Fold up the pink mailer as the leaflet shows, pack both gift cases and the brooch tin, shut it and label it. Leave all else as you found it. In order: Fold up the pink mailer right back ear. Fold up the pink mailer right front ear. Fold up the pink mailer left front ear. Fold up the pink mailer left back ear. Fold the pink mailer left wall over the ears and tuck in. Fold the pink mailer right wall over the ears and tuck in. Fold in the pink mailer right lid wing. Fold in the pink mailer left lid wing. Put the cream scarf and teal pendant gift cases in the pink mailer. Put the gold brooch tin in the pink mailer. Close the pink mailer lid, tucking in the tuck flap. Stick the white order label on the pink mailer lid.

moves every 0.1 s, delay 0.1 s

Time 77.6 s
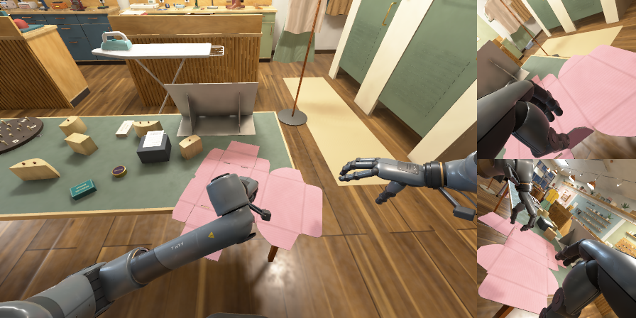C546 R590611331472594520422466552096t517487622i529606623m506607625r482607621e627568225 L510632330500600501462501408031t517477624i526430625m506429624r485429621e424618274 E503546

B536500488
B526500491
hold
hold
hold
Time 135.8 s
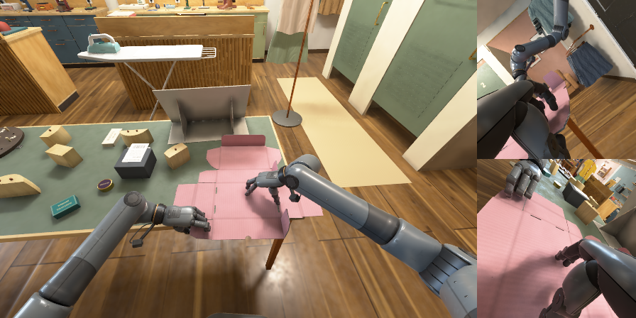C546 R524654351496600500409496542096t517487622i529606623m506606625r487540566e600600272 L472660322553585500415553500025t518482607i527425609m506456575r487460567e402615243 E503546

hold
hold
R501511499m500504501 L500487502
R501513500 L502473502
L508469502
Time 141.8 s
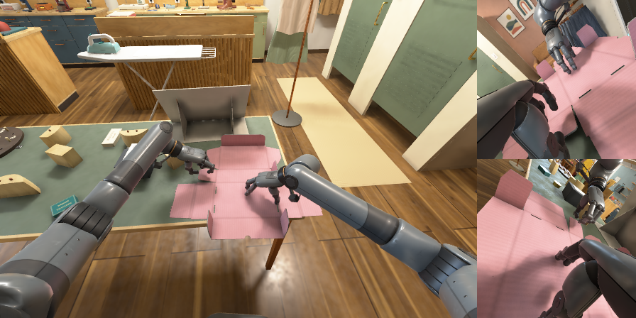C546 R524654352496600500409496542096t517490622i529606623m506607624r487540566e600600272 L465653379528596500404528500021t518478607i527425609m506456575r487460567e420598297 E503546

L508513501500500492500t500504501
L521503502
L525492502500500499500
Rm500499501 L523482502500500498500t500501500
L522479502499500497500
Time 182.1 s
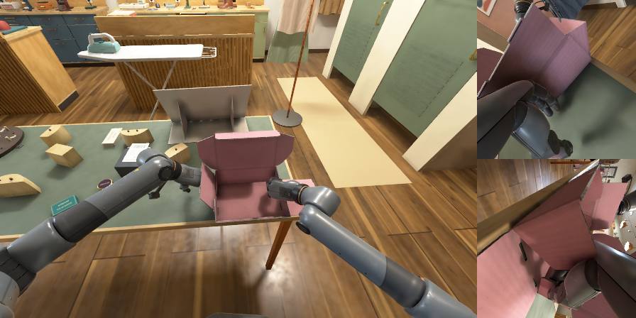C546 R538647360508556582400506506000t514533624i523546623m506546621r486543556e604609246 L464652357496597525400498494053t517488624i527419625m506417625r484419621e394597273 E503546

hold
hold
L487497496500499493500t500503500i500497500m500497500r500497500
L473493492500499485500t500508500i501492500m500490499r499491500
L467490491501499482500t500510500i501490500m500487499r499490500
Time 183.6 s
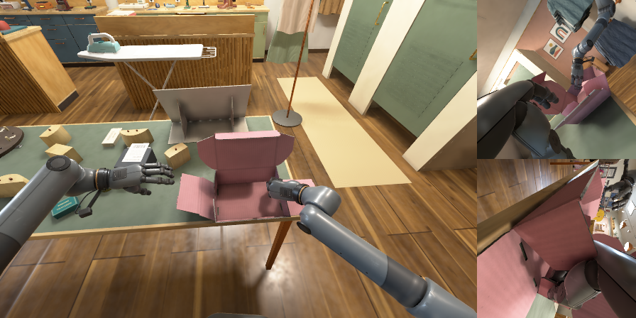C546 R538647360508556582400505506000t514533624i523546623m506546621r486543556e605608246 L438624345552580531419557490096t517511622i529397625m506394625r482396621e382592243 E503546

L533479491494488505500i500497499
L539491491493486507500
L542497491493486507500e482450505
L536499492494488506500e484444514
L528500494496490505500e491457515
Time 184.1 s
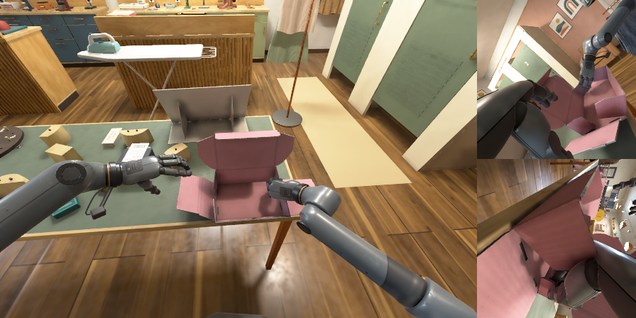C546 R538647360508557582400505506000t514533624i523546623m506546621r486543556e605608246 L456616339536588532418546465096t517513622i529394623m506393625r482393621e374569242 E503546

L524500495497492504500e498486511
L523499494497493503500e502513504
L520500495497493503500e506530501
L519499499497493503500e504515511
L518499500498494503500e497474525
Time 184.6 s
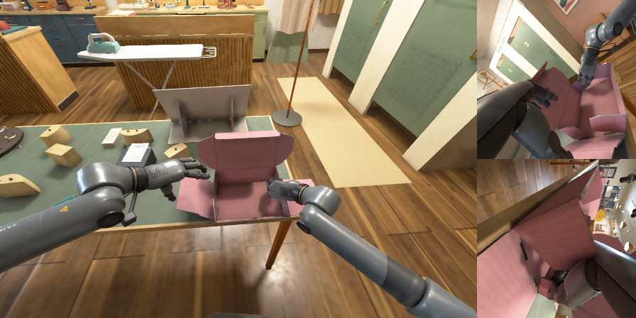C546 R538647360508556582400505506000t514533624i523546623m506547621r486543556e605608246 L467616335525592530422537450096t517513622i529394623m506393625r482393621e375572247 E503546

L518499498498495503500e497451534
L515500497497495502500e500453532
L514500498497496501500e503465527
L512501498498497501500e506472524
L508500499498496501500e507474520
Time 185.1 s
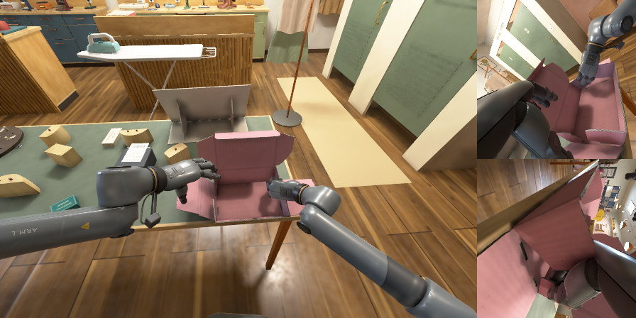C546 R538647360508556582400505506000t514533624i523546623m506547621r486543556e605608246 L475615333518594527424531443096t517513622i529394623m506393625r482393621e375554261 E503546

L507499499498496501500e508477518
L509500499498497501500e508480518
L511500499498498501500e510481520
L509500499498497501500e510480518
L509500498498497501500e512481518
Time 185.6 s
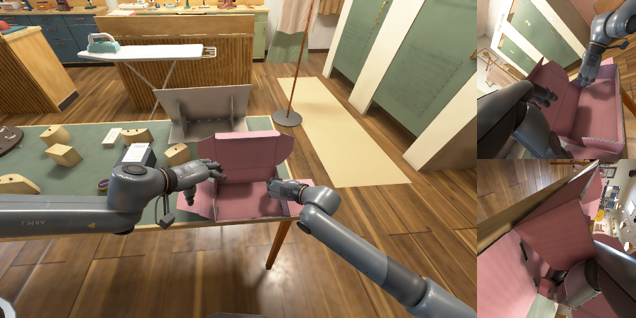C546 R538647360508557582400505506000t514533624i523546623m506546621r486543556e605608246 L479615332514596526428527437096t517513622i529394623m506393625r482393621e380539273 E503546

L510500498498497502500e512483518
L509500499498497502500e514483518
L515502498496494502500e522476528
L523505498493490503500e540467543
L526508498491486504500e547468545
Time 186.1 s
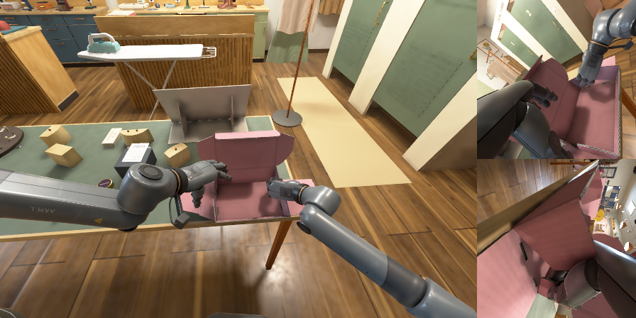C546 R538647360508556582400505506000t514533624i523546623m506546621r486543556e605608246 L485616330508597521433521429096t517513622i529394623m506393625r482393621e393527288 E503546

L523510499490485504500e543480536
L521511499489485502500e538489529
L519511500489485501500
L519512499490485502500
L520512500490485502500
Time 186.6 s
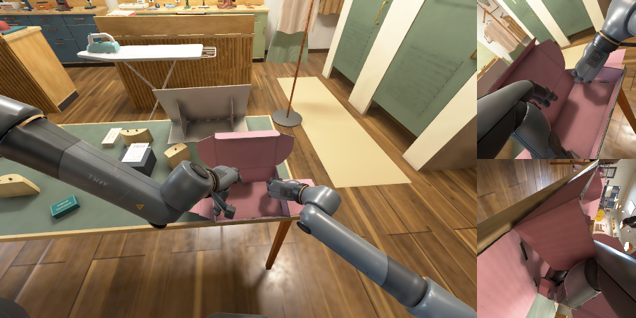C546 R538647360508556582400505506000t514533624i523546623m506547621r486543556e605608246 L496622329499600502456502410096t517513622i529394623m506393625r482393621e414520304 E503546

L520512500489485502500
L519512500489485502500
L518513500490485502500
L518513500490485501500
L514509500492489501500e522503507
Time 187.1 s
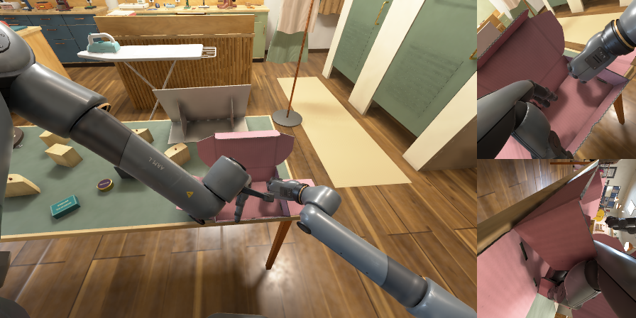C546 R538647360508556582400505506000t514533624i523546623m506547621r486543556e605608246 L505629328497598482484482403096t517513622i529394623m506393625r482393621e431522311 E503546

L507504500
hold
hold
hold
hold
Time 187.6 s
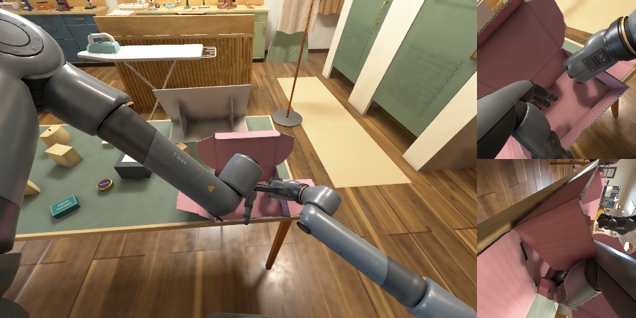C546 R538647360508556582400505506000t514533624i523546623m506547621r486543556e605608246 L508630327497597477491477403096t517513622i529394623m506393625r482393621e434522312 E503546

L502500500
L502500499
hold
hold
hold
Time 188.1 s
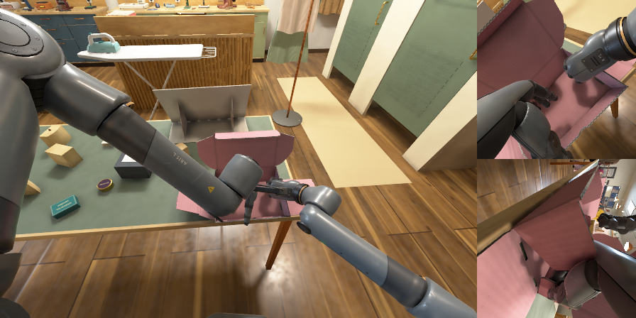C546 R538647360508556582400505506000t514533624i523546623m506547621r486543556e605608246 L508630327497597477491477403096t517513622i529394623m506393625r482393621e434522312 E503546

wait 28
L499517504498500500500
L499535507496500500500
L499542509495500500500e509528511
L499540508495500500500e510526509
L500531505497500500500e507521506
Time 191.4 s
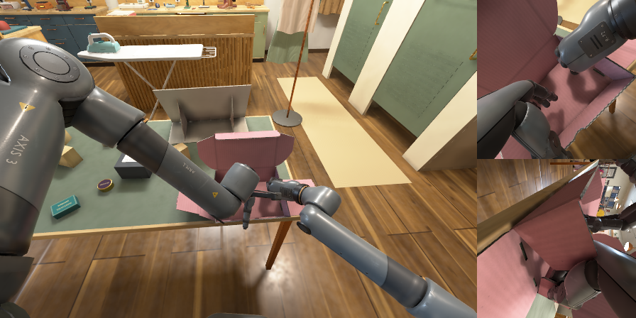C546 R538648360508556582400505506000t514533624i523546623m506547621r486543556e605608246 L507647329497595470490470405096t517513622i529394623m506393625r482393621e437533316 E503546

L500522503
R503509499500499500500 L500512502
R503508500496498500500 Lm500497500
R503505501494498500500 Lt500497501
R502503502492498500500 Lt500496502m500496501
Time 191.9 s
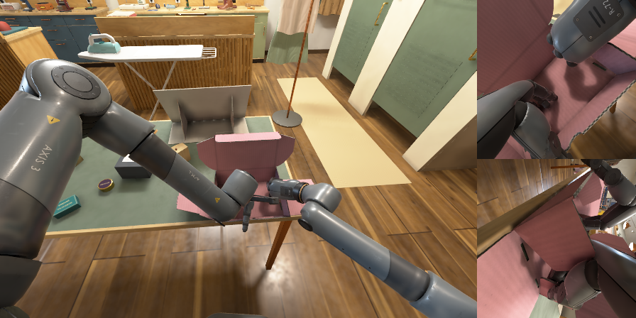C546 R538648360507562578400506504000t514533624i523547623m506546620r486543556e607605250 L507651331497596472491472405096t517516621i529394623m506396624r482393621e438537317 E503546

R502501503491498500500 L500507500497500500500t500495502m500495501
R502500503490498500500 Lt501493502
R501500502489498500500 Lt501491503m500494500
R501499502490499500500 L500508502t501491503
R501500501493499500500 L500508507496500500500m500493500
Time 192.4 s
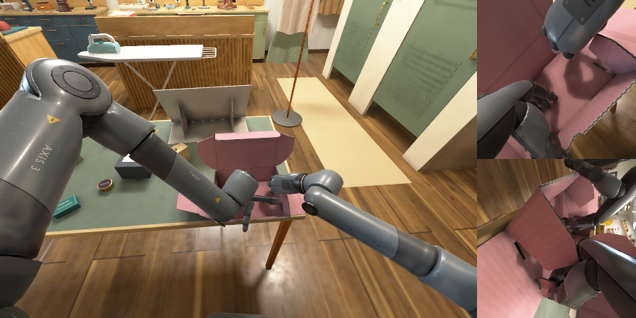C546 R539647360504574567400507499000t513533624i523547624m506547620r486543556e611597259 L507651331497596472491472404096t517515621i529394623m506396625r482393621e438537317 E503546

L500508513495500500500t501492503m500492500
L500508517495501500500t501490503m500489499
L500508518496500500500t502488504m500486499
Rt507531487i499488494 L499509519496500500500t502488504m500482498
R499502500 L498511517m500480497
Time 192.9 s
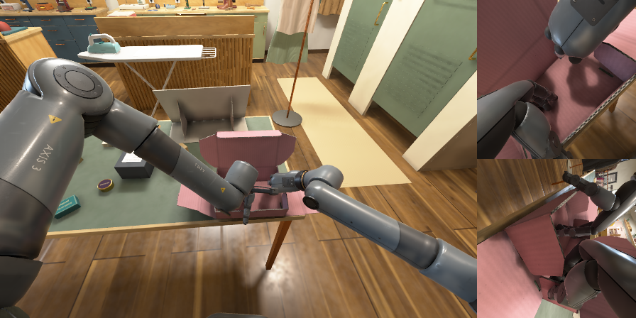C546 R539647360504576565400507498000t514533624i524548624m506547621r486543556e611596260 L508651338497595468490468406096t517513622i529394623m506404626r482393621e439537318 E503546

L497511511t502491502m500476496
Lm500473496
Lm500471495
Lm500469494
Lt501496501m500467493
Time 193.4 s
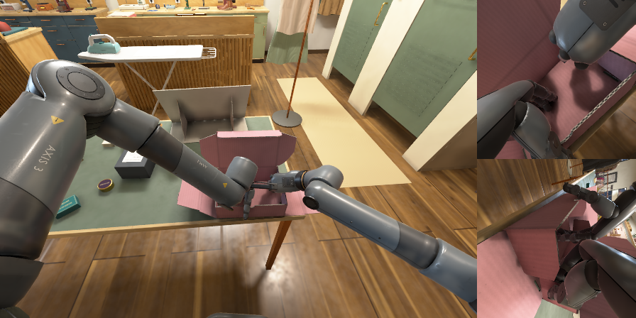C546 R539647361504576565400507498000t514533624i524548624m506547621r486543556e611596261 L508651340497595468490468406093t517509623i529394623m506404626r482393621e440537318 E503546

Lt500498500m500465491
Lt500499500m500464491
Lm500465490
Lm500467490
hold
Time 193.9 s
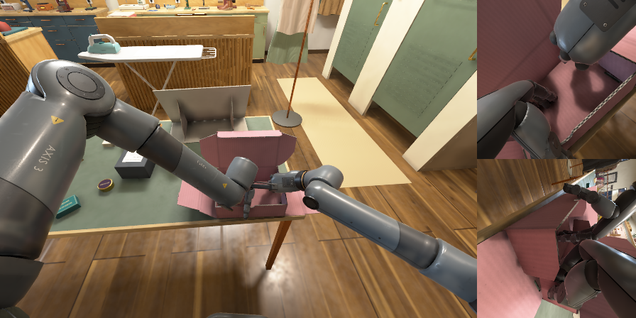C546 R539647361504576565400507498000t514533624i524548624m506547621r486543556e611596261 L508651340497595469490469405096t517509622i529394623m506393623r482393621e440537318 E503546

hold
R500504499503502500500 L497512503m500477493
R501506496508504501500 L497514503m500478494e504504501
R501508495511504501500 Lm500479494
R501509496512502501500 L496514503m500480495
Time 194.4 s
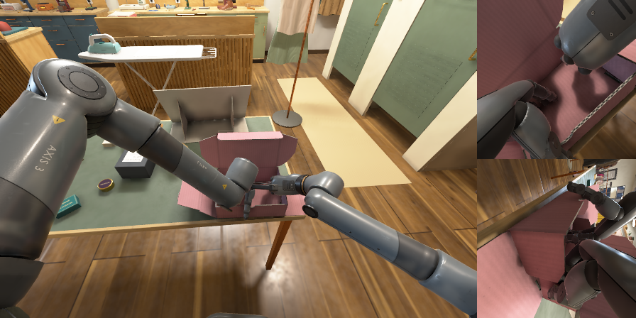C546 R540648360507568573400506503000t514534624i524548624m506547621r486543556e610601254 L509651341497596471490471405096t517509622i529394623m506389622r482393621e441537318 E503546

R501510497512501501500 Lt501498500m500481495
R501511497512500501500 Lm500482496
R500509498509500500500 Lm500483497
R500506500 Lm500483497
Lm500484497
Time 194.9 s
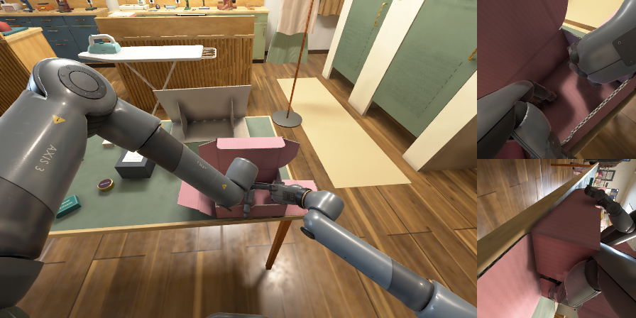C546 R540650359506554584400505505000t514534624i524548624m506547621r486543556e607606246 L508651341497596471490471405096t518508622i529394623m506390623r482393621e440537318 E503546

Lm500484497
Lm500484497
Lm500485498
hold
hold
Lt500498501m500485497
hold
Lm500486497
hold
hold
hold
Lm500487498
hold
hold
Lm500488498
hold
hold
Lm500489498
hold
Lm500489499
Lm500490499
hold
hold
Lm500491499
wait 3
Rt507530487i499487493 Lt500497501m500492500
hold
hold
Lm500492500
Lt500496501
Lm500493500
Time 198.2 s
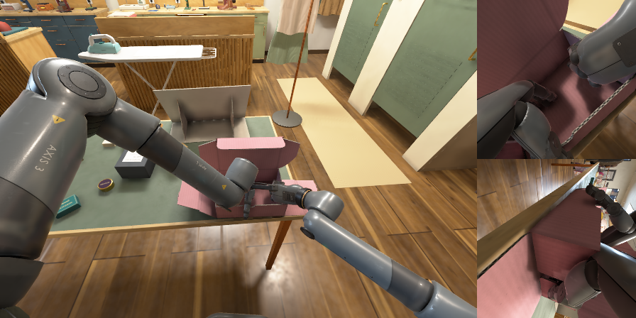C546 R540650359507554584400505505000t514534624i524548623m506547621r486543556e607607246 L509650341497596472490472405096t517511622i529394623m506391624r482393621e440537318 E503546

hold
Lt499497500
Lm500494500
hold
Lm500494500
hold
Lm500494500
hold
hold
hold
Lm500495500
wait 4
Le498512502
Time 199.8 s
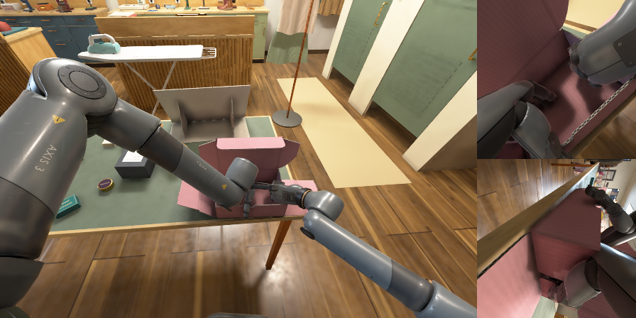C546 R540650359507554584400505505000t514534624i524548623m506547621r486543556e607607246 L508651341497596472490471405096t517510621i529394623m506392624r482393621e440537318 E503546

Le485527502
Lm500496501e474540500
L495515501e472548497
Lt500498501e475550494
L494515501492499501500e479550491
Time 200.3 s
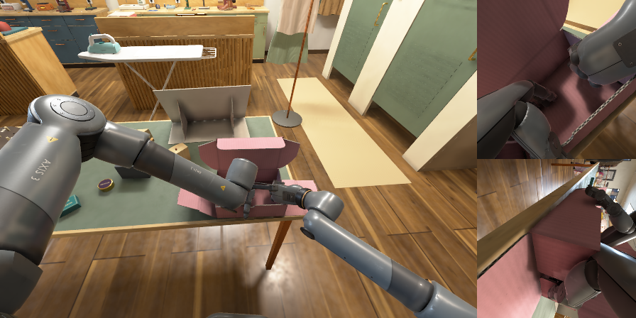C546 R540650359507555584400505505000t514534624i524548623m506547621r486543556e607607246 L509651341497596472490472405096t517511621i529394623m506392624r482393621e428554317 E503546

Le482551488
Lm500496501e485551485
L493516501e489551482
Le494550480
L493516501m500497501e498550477
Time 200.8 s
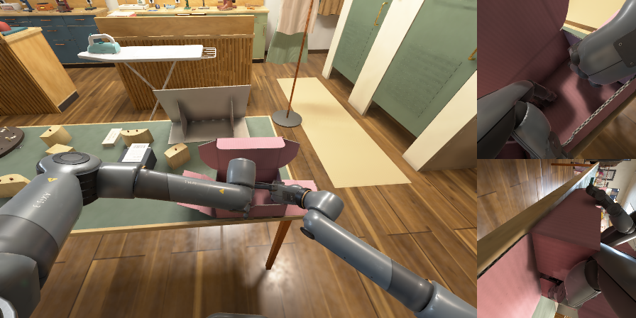C546 R540650359507555584400505505000t514534624i524548623m506547621r486543556e606607246 L509650341497596472489472405096t517512622i529394623m506392624r482393621e420579309 E503546

L492517501e502548475
Rt506529488m500492496 Le507547473
L492517501e512545471
L492517501492498502500m500498501e516544469
L491518501t499497500e520540469
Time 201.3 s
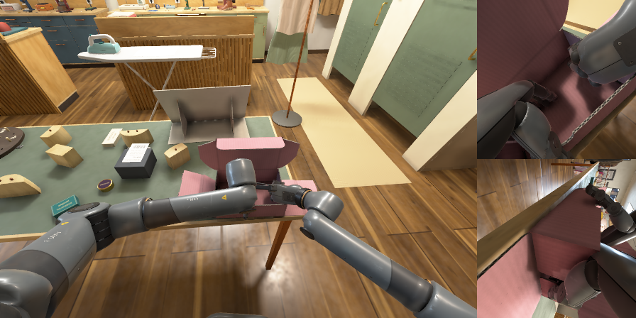C546 R540650359507555584400505505000t514534624i524547623m506547621r486543556e606607246 L510650341498596472489472405096t518511622i529394623m506391624r482393621e424603295 E503546

Lm500499501e524537467
Le529533467
L491519500m500499501e532529467
L490519500e525519476
Le512508489
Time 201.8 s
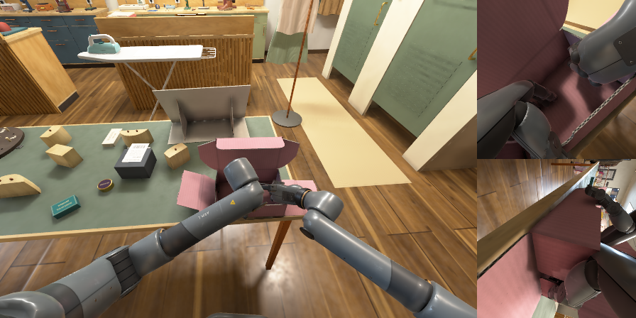C546 R540650359507555584400505505000t514534624i524547623m506547621r486543556e606607246 L510650341498596473488473405096t518510622i529394623m506391624r482393621e435617281 E503546

L490519500t498498500m500500502
hold
hold
R501505500503500500500
R502504500506500500500 Lm500501503
Lt497499501
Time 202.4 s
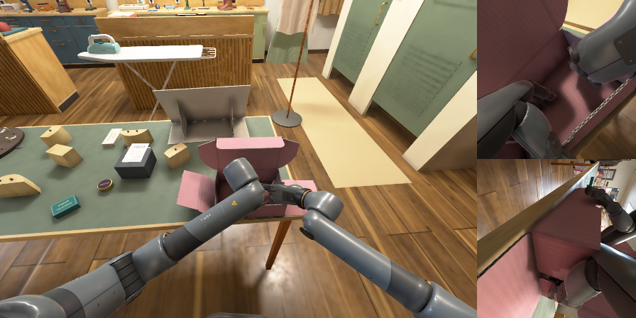C546 R540649359507553585400505505000t514534624i524547623m506547621r486543556e605608244 L510650341498596473488473405096t518509621i529394623m506392624r482393621e437619278 E503546

hold
hold
Lt498496501m500501502
R501506500503499500500
Rm500491495
hold
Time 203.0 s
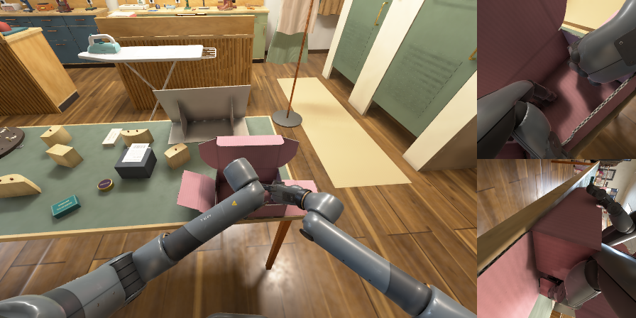C546 R540649359507551586400505505000t514534624i524547623m506547621r486543556e605608244 L510650341498596473488473404096t517509622i529394623m506392624r482393621e437619278 E503546

Lt497497500
Lm500502502
Lm500503502
Lm500503503
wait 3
Lm500503502
L490518500
L490511500m500504502
L490502499
L492489498492498502500
L497475497494499501500t499499500
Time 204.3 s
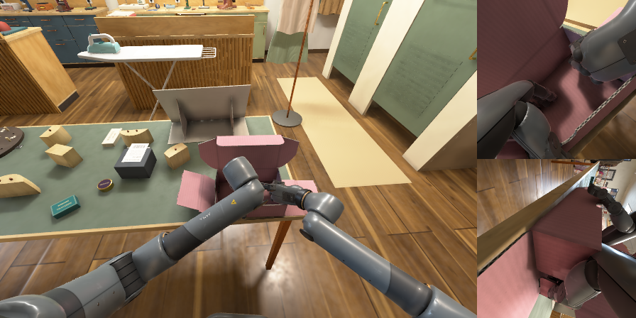C546 R540649358507552585400505505000t514534624i524547623m506547621r486543556e606608243 L508648340497595469490469405096t515508622i529394623m506394626r482393621e438618278 E503546

L502464499497502500500t501503500m500499499
L501464501500505500500t502493502i500502501m500500498r500502500
L494472499504509499500t502484502i499508501m500506498r501508500
R502506499 L488481496509512497500t501483501i499511501m500510499r501511500
L484486495512513496500t500488500i499512500m500512500r501510499
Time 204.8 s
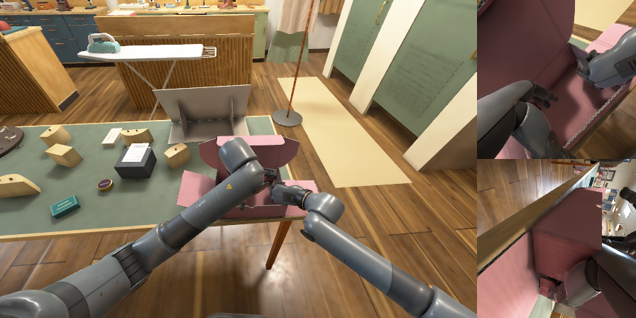C546 R540649358507551585400505505000t514534624i524547623m506547621r486543556e606607242 L506632338495596472480471406082t517498624i528400625m506399624r483399622e435617280 E503546

R501506499 L483487495513513497500t500497500i499512500m500512500r501510499
Ri499488494m500490494 L484487494512513497500t500498500i499512500m500512500r501511500
L484487494512514496500t500498500i500505500m500506500r501511500
L484487494512514496500t500497500i500505500m500505500r500505500
L484487494512514497500t500499500i500502500m500501500r500504500
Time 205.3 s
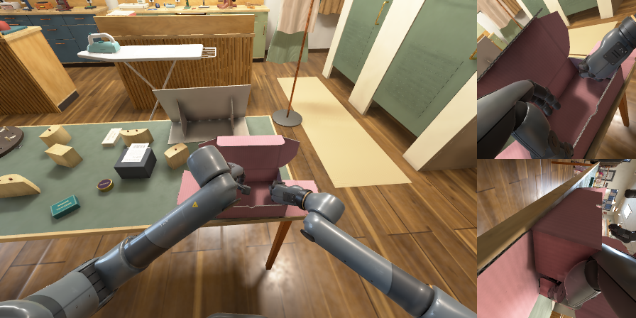C546 R540649358507552585400505505000t514534624i524547623m506547621r486543556e606607243 L497625336498600497455496411058t517490624i527416625m506415624r484416621e418617270 E503546

L484487495513513497500t500492500i500506500m500503500e468493478
L483488495513513497500t500499500i500501500m500501500
L483489496512513496500t500492500i500505500m500503500
L482491498511514496500t500502500i500499500m500501500
L478493501510515495500e480492465
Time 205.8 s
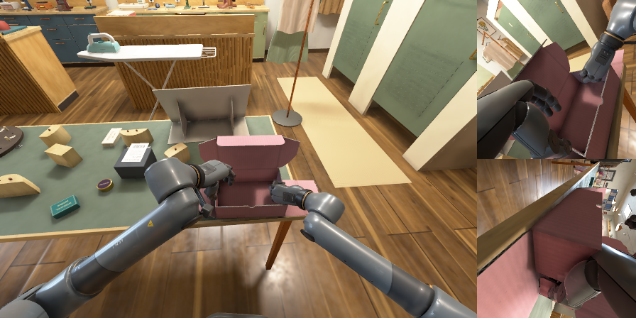C546 R540649358507552585400505505000t514534624i524547623m506547621r486543556e606607243 L488617334508598520435520427047t517484624i526422625m506419625r484419621e402612256 E503546

L472496504509515494500e499505459
L467500508508514493500e497502464
L465503512508515492500e483487477
L464503515507516492500e477480488
L464503515507515492500
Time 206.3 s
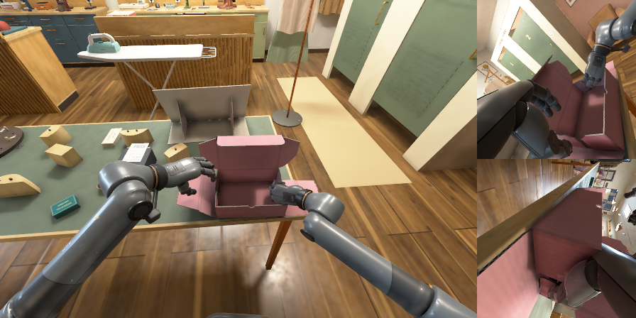C546 R540649358507552585400505505000t514534624i524547623m506547621r486543556e606607243 L471616339528591531421540453051t517487624i527419625m506419625r484419621e394607241 E503546

L465503514507515492500
L465503514507516492500
L466503515507516492500
L466506514507515492500
L464513515506513492500
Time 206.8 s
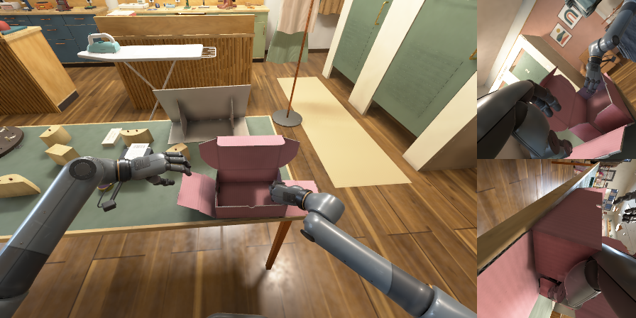C546 R540649358507552585400505505000t514534624i524547623m506547621r486543556e606607243 L452618347550581531420557483051t517487624i527419625m506419625r484419621e393606247 E503546

L464521516503510493500
L465530517501507494500
L470537515501505495500
L484537510500503498500
L498533505
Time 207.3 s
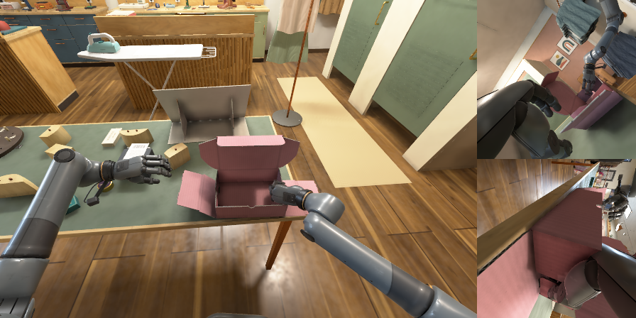C546 R540649358507552585400505505000t514534624i524547623m506547621r486543556e606607242 L435632355565571527426567498051t517487624i527419625m506419625r484419621e399608260 E503546

L506531502
L508529501
L505518501
L502506500500500500500
hold
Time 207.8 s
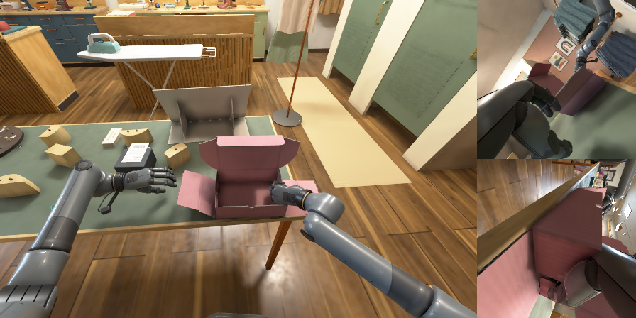C546 R540649358507552585400505505000t514534624i524547623m506547621r486543556e606607243 L437645356564572526426567498051t517487624i527419625m506419625r484419621e402610262 E503546

hold
hold
hold
L513498502
L525496503
L530496502
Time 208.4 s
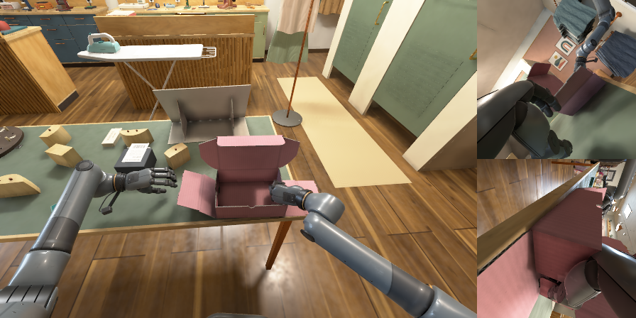C546 R540649358507552585400505505000t514534624i524547623m506547621r486543556e606607243 L441645356564572526426567498052t517487624i527419625m506419625r484419621e404611262 E503546

L531495502
L529492502e502503497
L528487502
L527485502
L526484502
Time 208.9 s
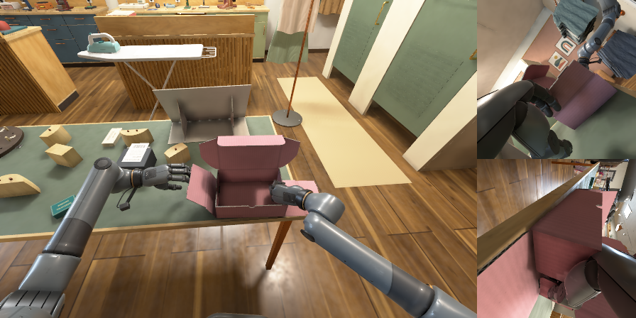C546 R540649358507552585400505505000t514534624i524547623m506547621r486543556e606607243 L456639357564572526426567498051t517487624i527419625m506419624r484419621e405613260 E503546

L526486502
L528489502
L529491502
L529494502
L530499502
